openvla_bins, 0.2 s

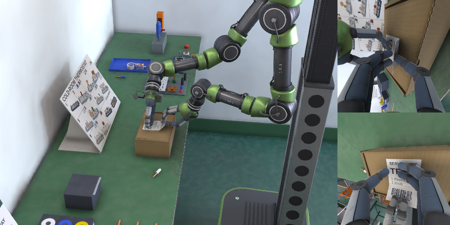R -91 47 2056, -12 97 23, 10 -22 97, 18, tips 0 -18 145, 12 17 146, -12 16 146. L -14 38 2054, -84 37 40, 52 76 40, 3, tips 0 10 145, 12 -11 146, -12 -10 147. Base. Camera 2068, 0 -84 -54

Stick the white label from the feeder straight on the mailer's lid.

135 129 127 128 128 128 46 128 128 128 128 128 128 128 129 128 128 128 128 128 128 128 35 128 132 128 128 127 128 128 126 128 128 128 128
